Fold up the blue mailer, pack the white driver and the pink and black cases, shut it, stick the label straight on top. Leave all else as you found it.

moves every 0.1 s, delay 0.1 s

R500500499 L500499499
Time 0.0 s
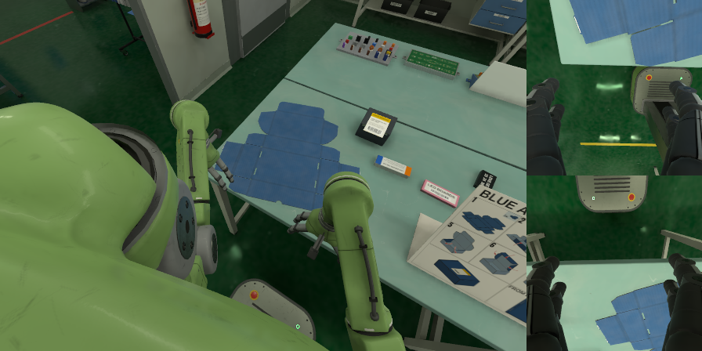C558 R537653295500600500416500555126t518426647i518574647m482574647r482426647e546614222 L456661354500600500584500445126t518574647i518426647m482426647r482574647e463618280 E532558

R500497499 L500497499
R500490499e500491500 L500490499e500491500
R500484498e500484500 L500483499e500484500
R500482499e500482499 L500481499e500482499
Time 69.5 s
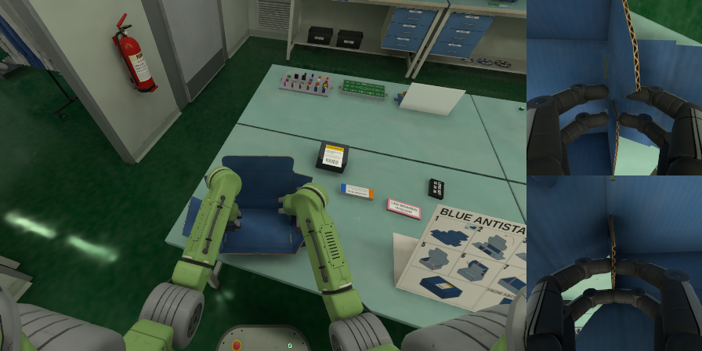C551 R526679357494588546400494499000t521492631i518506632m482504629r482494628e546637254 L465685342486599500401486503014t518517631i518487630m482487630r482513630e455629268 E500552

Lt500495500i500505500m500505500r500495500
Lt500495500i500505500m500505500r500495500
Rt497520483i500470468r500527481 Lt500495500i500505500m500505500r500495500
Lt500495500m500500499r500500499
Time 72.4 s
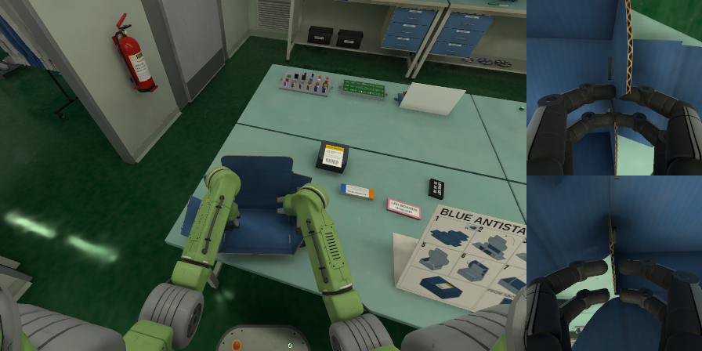C551 R526679356494588547400494499018t519482631i518516630m482517630r482483629e546637253 L465684342487599500401487503000t518509630i518494630m482493630r482507630e455629267 E500552

hold
hold
R500497498498500500500t500497500i500503500m500503500r500497500
R500487496494500501500t500492500i500508500m500508500r500492500
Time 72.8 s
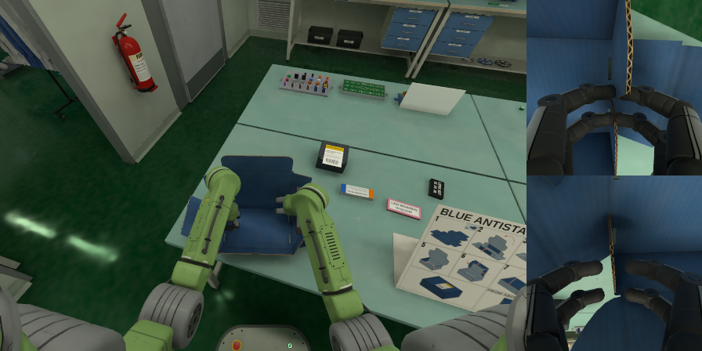C551 R526679356494588546400494499023t519481631i518519631m482520630r482480630e546637253 L465684342487599500401487503000t518509630i518494630m482493630r482507630e455629267 E500552

R500474494491500501500t500488500i500512500m500512500r500488500
R501459494490499502500
R506452493490499502500 Lt500482486i500528473
R523462491489500503500t500498501m500502500r500498500
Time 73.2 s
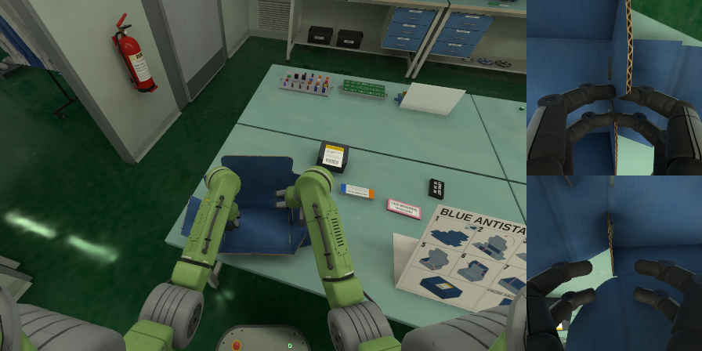C551 R526667354491593536400491499046t519469630i518530631m482531631r482469630e545633258 L465685342487599500401487503000t518509630i518494630m482493630r482507630e455629267 E500552

R540477489488500503500t500499500
R550490488488499502500
R554497487488499502500
R555501487489500502500
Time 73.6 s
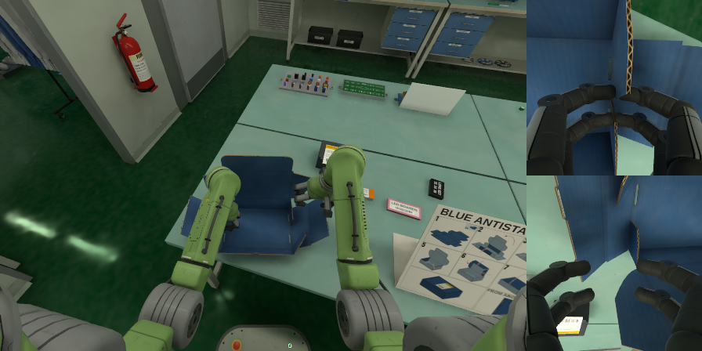C551 R543658349487597520401487500048t519468631i518532631m482532631r482468630e548625264 L465684342487599500401487503000t518509630i518494630m482493630r482507630e455629267 E500552

R555501487489500502500
R554502487490500502500
R549509489491500502500
R533527492493500502500
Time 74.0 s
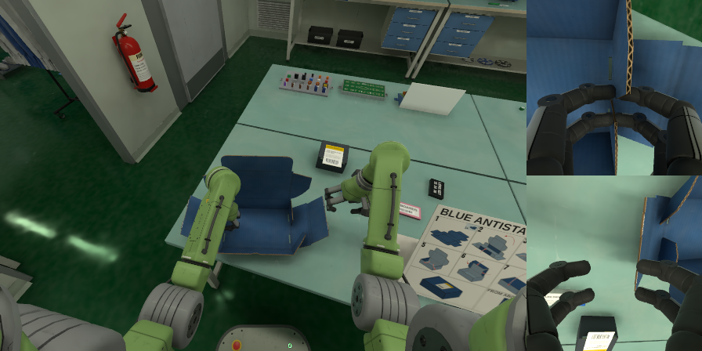C551 R568660342482598504402482503048t519468631i518532631m482532631r482468630e557619269 L465684342487599500401487503000t518509630i518494630m482493630r482507630e455629267 E500552

R517544495496500502500
R504553497499500502500
R492546498500500502500
R473522499501500503500
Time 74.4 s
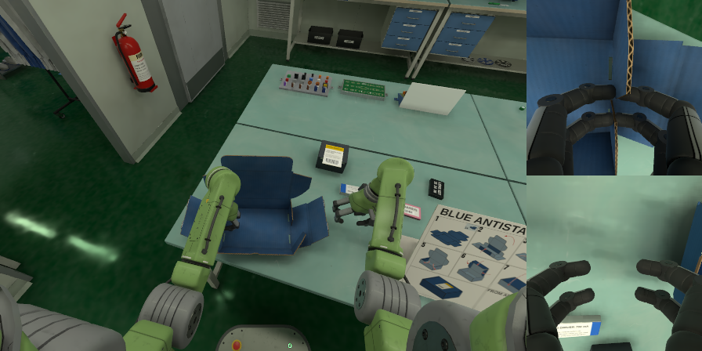C551 R571680341478597500403478503048t519468631i518532631m482532631r482468630e558627269 L465684342487599500401487503000t518509630i518494630m482493630r482507630e455629267 E500552

R457498500501500504500
R450485499501500505500
R450481499501500506500
R456482500500500506500
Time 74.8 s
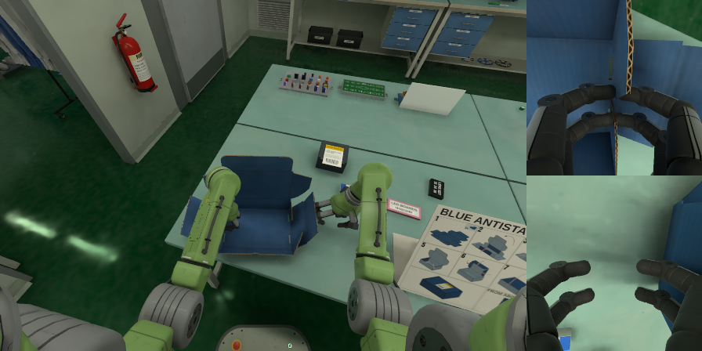C551 R555677341472596501404472503048t519468631i518532631m482532631r482468630e554627267 L465684342487599500401487503000t518509630i518494630m482493630r482507630e455629267 E500552

R462485500500500507500
R469487500500500507500
R476489500500500506500
R487494499
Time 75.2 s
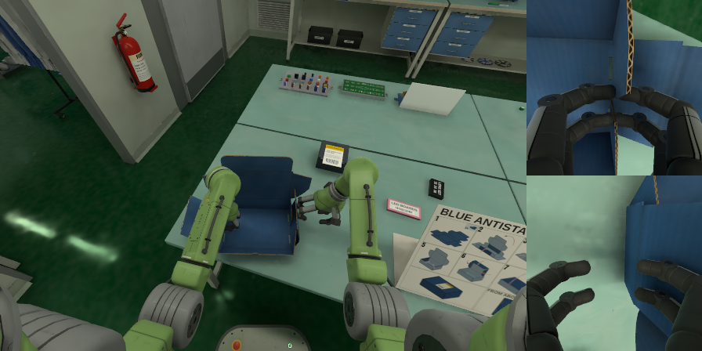C551 R539671342464593501407464503048t519468631i518532631m482532631r482468630e552624266 L465685342487599500401487503000t518509630i518494630m482493630r482507630e455629267 E500552

hold
hold
R500499499 L500503502
L500507504t501486490i500525477m500526479r500474479
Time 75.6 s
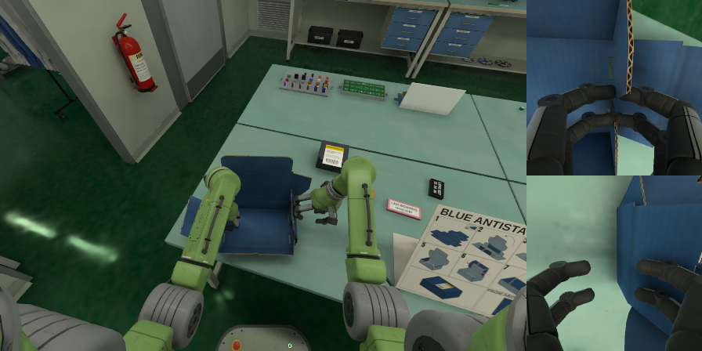C551 R537670342463593501407463503048t519468631i518532631m482532631r482468630e551624266 L465685342487599500401487503000t518509630i518494630m482493630r482507630e455629267 E500552

Rm500501500 L500510505t501489494i500521483m500521485r500478485
L500513505t500492496i500518487m500518489r500482488
L500517504t499491495i500514492m500516491r500484490
L500520504t500492495i500512493m500514492r500485491
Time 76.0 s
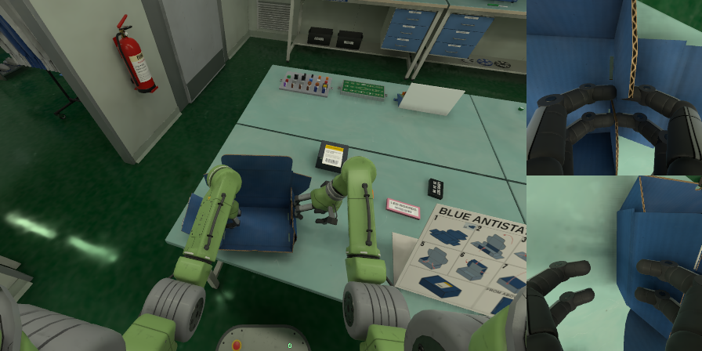C551 R537670343462593501407462503048t519468630i518532631m482532631r482468630e551624267 L466687346487599501401487503000t518510629i518495629m482494629r482508630e455630272 E500552

R499501502 L499521504t500493496i500511494m500512493r500486492
L499520502i500510495m500511495r500487494
L499519500t500494497i500509495m500510496r500487494
L499519499m500509497r500488495
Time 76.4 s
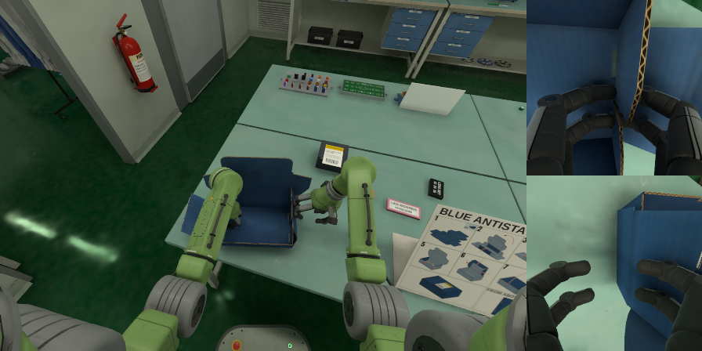C551 R537670342462593501407462503048t519468630i518532631m482532630r482468630e551624266 L466691347486599501401486503000t518510630i518495630m482494628r482509630e456630272 E500552

L499519498
L499518497t500495497i500508495
Rm500501501 L499515496
hold
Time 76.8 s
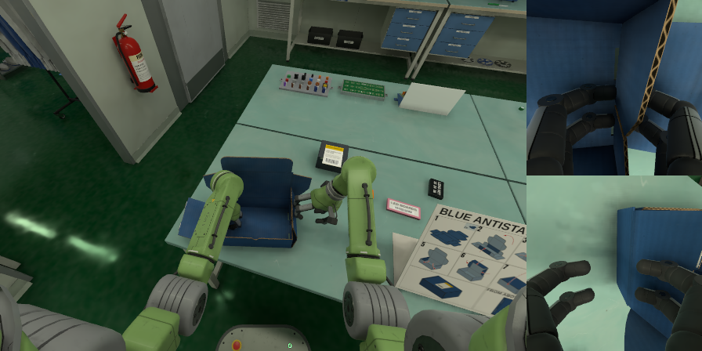C551 R537670343462593501407462503048t519468630i518532631m482532630r482468630e551624267 L466695348486599502401486503000t518510629i518496629m482494628r482509630e456631273 E500552

Lm500508497
Lr500489495
R497500501500500501500
R485501502500501505500
R473502503500502508500m500500499
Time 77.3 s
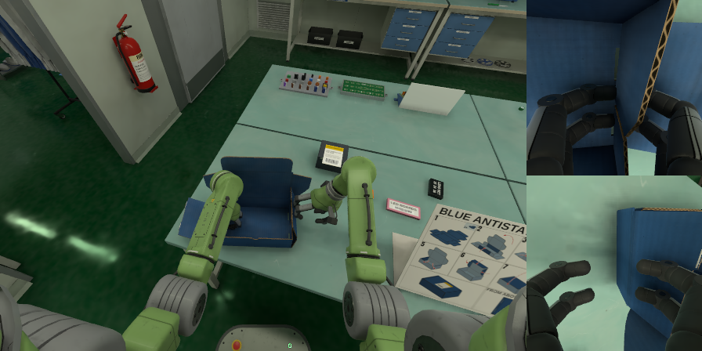C551 R537670343462592501408462503048t519468630i518532631m482532631r482468630e551624267 L466695348487599502401487503000t518510629i518496628m482494628r482509629e456631273 E500552

R469506503500502509500
R471510502501501508500
R478512501
R484511501i500502501m500502501
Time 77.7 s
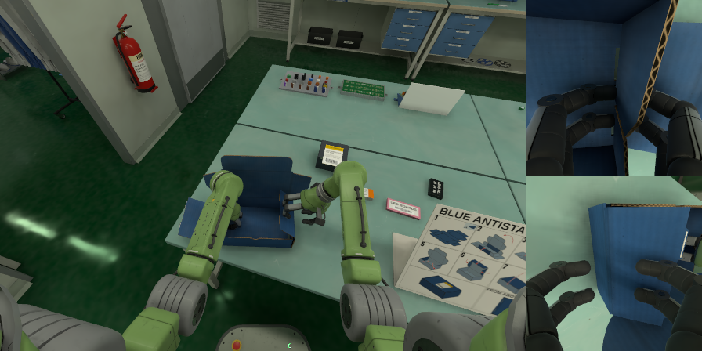C551 R525672344451587503413451505047t519468630i518530630m482531630r482468630e550626266 L466695348487599502401487503000t518510629i518496628m482494628r482509629e456631273 E500552

R490511501500500496500
R493510501499500492500i500504502m500503502
R496509500499500490500
R498508499500500490500t500503500i500500501m500499501r500502500
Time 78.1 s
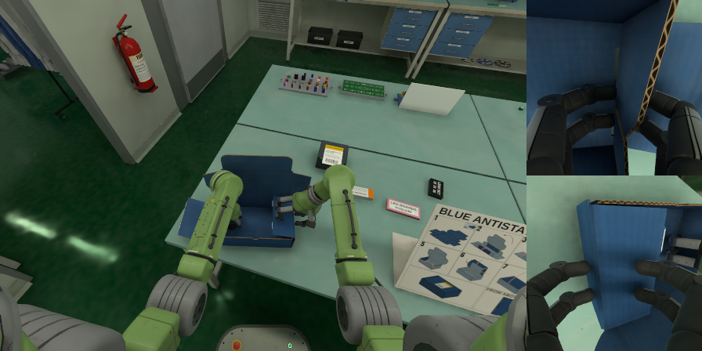C551 R521676344454589502411454505047t519467630i518531630m482532630r482468630e548627267 L466695348487599502401487503000t518510629i518496628m482494628r482509629e456631273 E500552

R499507498503500489500t500504500i500494499m500494499r500506499
R499506497506500487500t500509498i500486495m500486495r500513495
R500506495508501487500t500515494i500475489m500476489r500523489
R499505493510501487500t500515494m500480491r500522490
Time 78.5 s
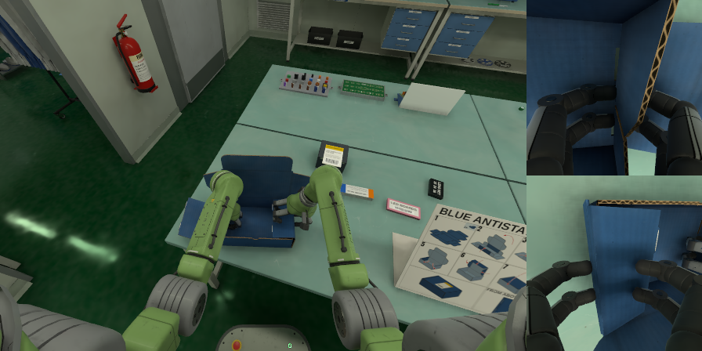C551 R521679344469595506405468503042t519471630i518529629m482526629r482472630e546628264 L466695348487599502401487503000t518510629i518496628m482494628r482509629e456631273 E500552

R499504493512501487500t500510496i500487497m500489496r500517494
R499505493512502487500t500508498i500494502m500496501r500514496
R499507494511503486500t500503501i500499505m500502505r500509498
R499510495510503485500t500500502i500502504m500504504r500504499
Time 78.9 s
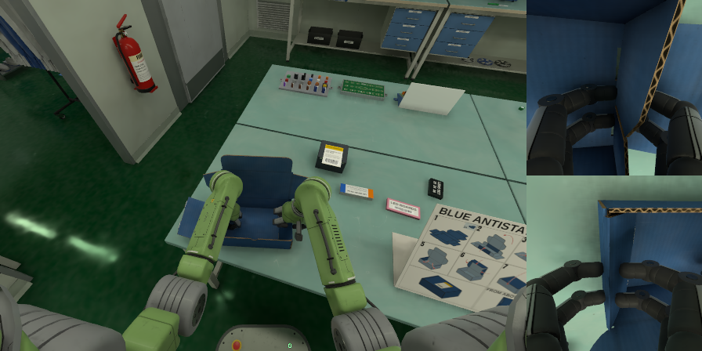C551 R522681342487597521401486503013t519483626i518512623m482508622r482483627e545631255 L465695348487599502401487503000t518510629i518496628m482494628r482509629e455631273 E500552

R499514496509502488500t500498501i500500499m500501499r500500499
R499517497509502492500t500498500i500498496m500499496r500498500
R499518498508501494500t500498499i500498497m500499497r500498500
R499518499508501494500t500504501i500500504m500503506r500502501
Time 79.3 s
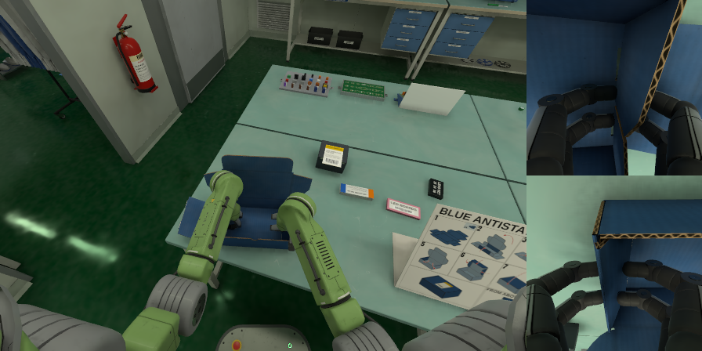C551 R523684341503594534400501506019t519481628i518516625m482510623r482481627e547634249 L466695348487599502401487503000t518510629i518496628m482494628r482509629e456631273 E500552

R501514499508501497500t500514497i500489500m500493502r500516494
R503509498507499500500t500521491i500478491m500481493r500528485
R503507499504497504500t500522487i500472482m500475482r500529481
R502506499502497507500t499519489m500474479r500526483
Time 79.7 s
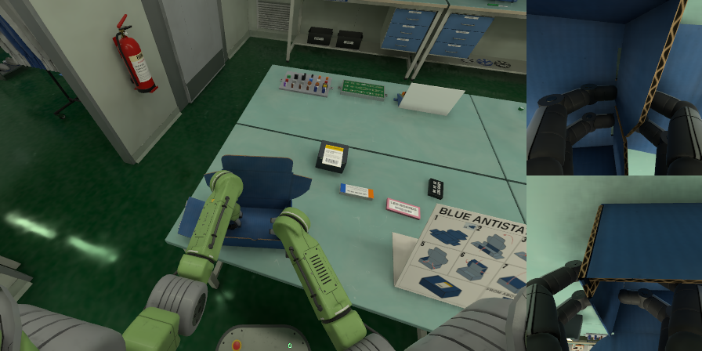C551 R523688341506589545400504507013t519486627i518514628m482511628r482485627e549636242 L466695349487599502401487503000t518510629i518497628m482494628r482509629e456631273 E500552

R500504499501496508500t499516492i500478484r500523486
R500503499500496507500t499515493r500522487
R500503499500497504500m500475478r500521488
R500503499
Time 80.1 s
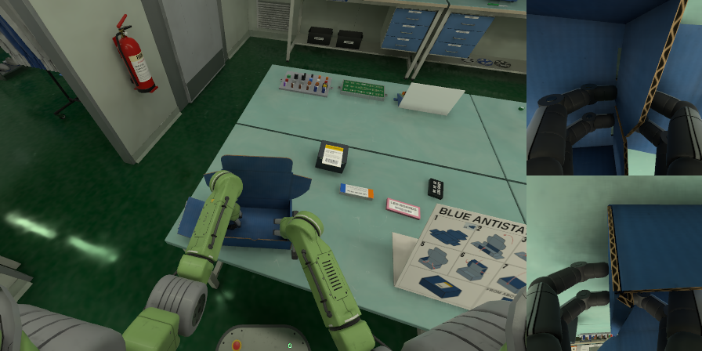C551 R524688341494589546400493502007t518489626i518512627m482510628r482488625e549636239 L466695348487599502401487503000t518510629i518496628m482494628r482509629e456631273 E500552

Ri500478482m500474476r500520489
hold
hold
L499500501500500500500
